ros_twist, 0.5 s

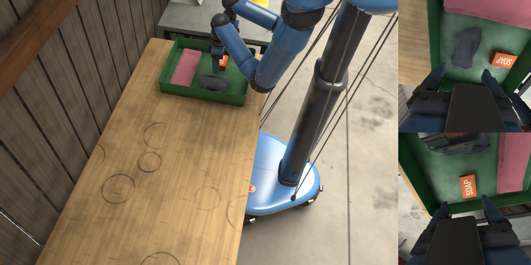R 333 -248 151, 2 1 -100, 100 -3 2, 78. L 347 -95 151, 0 -1 -100, -3 -100 1, 88. Base. Camera 185 1074 1222, 12 -58 -81, -98 -21 0

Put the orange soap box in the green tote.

right_twist: {linear: {x: -0.015, y: 0.001, z: 0.023}, angular: {x: 0.00, y: 0.00, z: 0.00}}
right_gripper: {position: 0.078}
left_twist: {linear: {x: -0.013, y: 0.001, z: 0.024}, angular: {x: 0.00, y: 0.00, z: 0.00}}
left_gripper: {position: 0.088}
cmd_vel: {linear: {x: 0.000, y: 0.000}, angular: {z: 0.000}}
